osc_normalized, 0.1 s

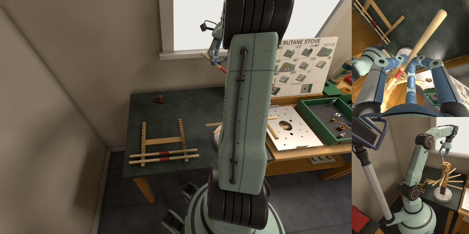R 251 -421 325, -4 27 -96, -38 -90 -24, 5, tips 0 -15 145, 6 6 142, -5 6 143. Base. Head -52 51. Camera 22 150 682, 39 -49 -78, -79 -62 0

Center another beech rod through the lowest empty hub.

[-0.038, 0.018, 0.000, 0.000, 0.000, 0.000, 1.00, 0.000, 0.000, 0.000, 0.000, 0.000, 0.000, 0.000, 0.000, 0.000, 0.000, 0.000, 0.000, 0.000, 0.000]
